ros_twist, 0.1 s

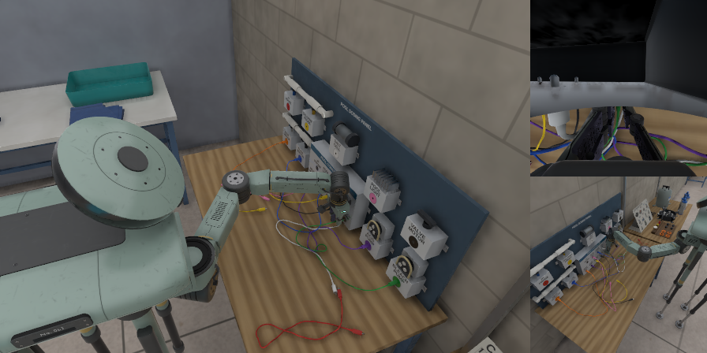R 829 210 67, 20 16 -97, 0 -99 -16, 13. Base. Camera 217 -579 1072, 27 72 -63, 94 -35 0

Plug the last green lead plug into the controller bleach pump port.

twist: {linear: {x: 0.036, y: 0.002, z: -0.002}, angular: {x: 0.00, y: 0.00, z: 0.00}}
gripper: {position: 0.000}
cmd_vel: {linear: {x: -0.003, y: 0.000}, angular: {z: 0.00}}
